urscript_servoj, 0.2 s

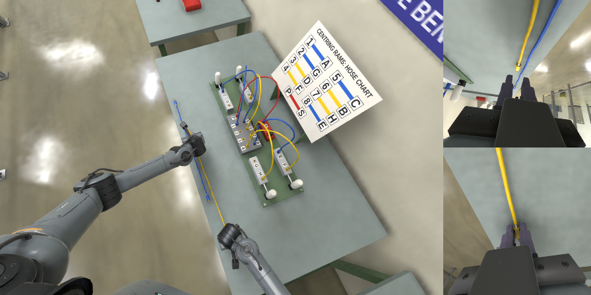R joints -10 13 -52 87 -15 -80 29, 153 -45 19, -13 -10 -99, 63 -78 0, 14. L joints 25 25 -60 64 7 -60 -92, 557 279 78, 48 39 -79, -63 78 0, 20. Torso joints 663. Base. Camera 213 16 970, 35 11 -93, 29 -96 0
servoj([-0.1739, 0.2277, -0.9102, 1.5213, -0.2582, -1.3926, 0.4994]) # right
rq_move(218) # right
servoj([0.4413, 0.4314, -1.0495, 1.1257, 0.1308, -1.0463, -1.5999]) # left
rq_move(202) # left
set_torso([0.663])
set_base([0.000, 0.000, 0.0000])

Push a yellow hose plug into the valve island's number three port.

servoj([-0.1649, 0.2278, -0.9230, 1.5096, -0.2504, -1.3907, 0.5043]) # right
rq_move(177) # right
set_base([0.000, 0.000, -0.0001])
